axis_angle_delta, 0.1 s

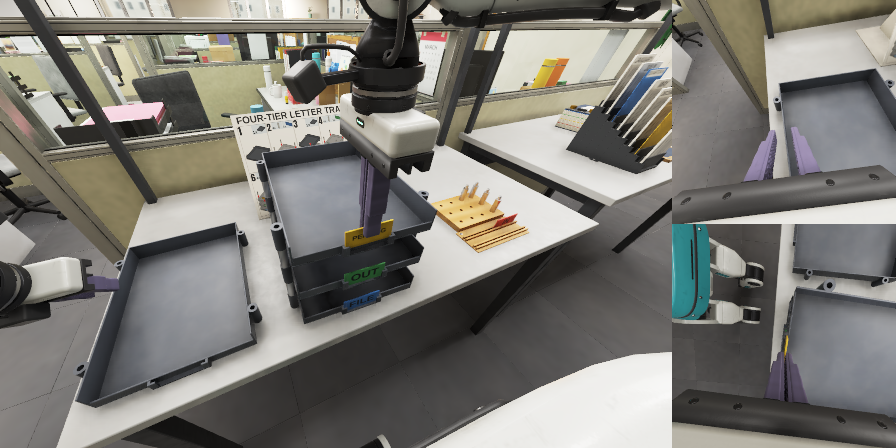R 371 -171 229, 0 -2 -100, 100 -2 0, 2. L 542 299 79, 59 2 -81, 3 -100 0, 28. Base. Head -21 41. Camera 149 -31 457, 70 -27 -66, -36 -93 0

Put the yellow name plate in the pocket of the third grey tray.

right position: 0.0 0.0 -0.3; rotation: 0.93 -0.36 0.00 0.5; gripper: 0.0
base: 0.0 0.0 0.0
head: -0.1 0.0
